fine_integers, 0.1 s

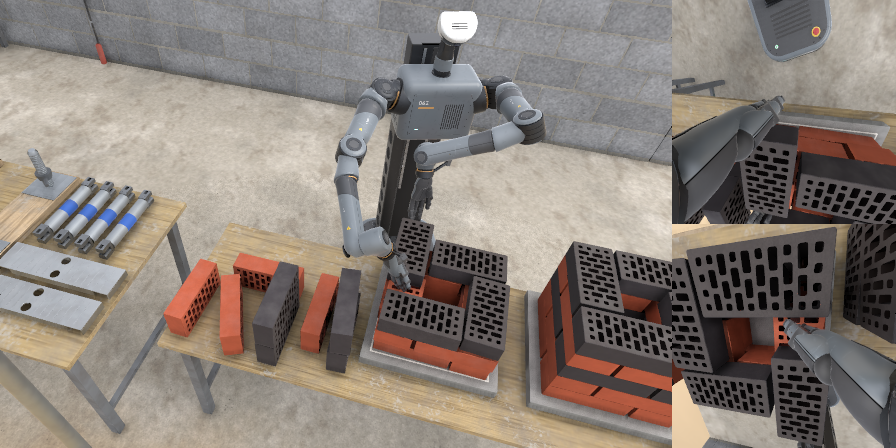R 639 -158 296, -41 86 -30, 23 -21 -95, 28, tips 58 103 74, 33 143 96, 6 153 101, -20 127 113. L 400 -44 273, 86 25 -45, 35 35 87, 28, tips 58 -103 74, 33 -143 97, 6 -153 101, -20 -125 113. Base. Camera 1567 -542 1455, -69 9 -72, 8 100 5
63885,-15815,29637,-18040,-5235,2252,2836,5807,10296,7364,3333,14279,9645,560,15285,10136,-1994,12658,11251,39981,-4414,27281,10966,18978,9818,2808,5796,-10300,7395,3330,-14253,9660,560,-15262,10146,-1982,-12533,11287,0,0,0

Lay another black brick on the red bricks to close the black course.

64477,-15981,30238,-17964,-4987,2264,2843,5816,10294,7361,3345,14281,9641,560,15329,10065,-1874,11395,11963,40008,-4463,27284,11469,18221,9796,2850,5804,-10295,7397,3323,-14201,9682,560,-15262,10145,-1935,-11956,11660,0,0,2
